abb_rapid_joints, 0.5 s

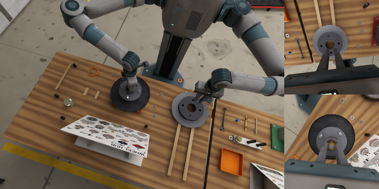R joints 97 43 -105 118 -90 79 134, 529 -200 167, 1 0 -100, 86 51 0, 29. L joints 83 45 -80 123 89 -97 78, 505 199 203, 0 0 -100, 0 -100 0, 20. Torso joints 801. Base. Camera 932 -59 1044, -39 -6 -92, -29 95 6
T_ROB_R: MoveAbsJ [97.5,43.1,-104.6,118.5,-90.3,79.2,134.0], vmax, fine, tool0;
T_ROB_R: g_MoveTo 29.1;
T_ROB_L: MoveAbsJ [83.2,44.7,-79.9,122.8,88.6,-97.2,77.8], vmax, fine, tool0;
T_ROB_L: g_MoveTo 19.6;
Set_torso [800.6];
Set_base [0.0,0.0,0.0];

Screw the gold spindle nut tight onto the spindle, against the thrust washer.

T_ROB_R: MoveAbsJ [97.1,43.0,-104.4,118.4,-90.5,79.4,166.4], vmax, fine, tool0;
T_ROB_R: g_MoveTo 0.4;
T_ROB_L: MoveAbsJ [82.9,44.7,-80.0,122.9,88.3,-97.0,77.8], vmax, fine, tool0;
Set_torso [803.1];
Set_base [0.1,-0.1,0.0];
